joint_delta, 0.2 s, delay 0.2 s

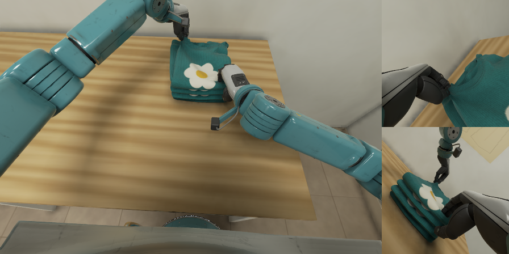R joints 51 33 -64 125 -7 -75 63, 540 -77 876, 49 7 -87, 85 18 50, 37, tips 15 21 124, 21 73 126, 4 73 126. L joints 81 11 -56 59 41 -60 25, 727 60 909, 13 -8 -99, -95 29 -15, 0, tips 13 -49 120, 23 -55 125, 6 -53 124. Torso joints 230. Base. Camera 168 3 1267, 51 2 -86, 5 -100 0

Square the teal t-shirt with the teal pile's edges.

R514494510492544487487478t501511498i500492498m500494499 Lt507473484i496527486m499510494 B500500500
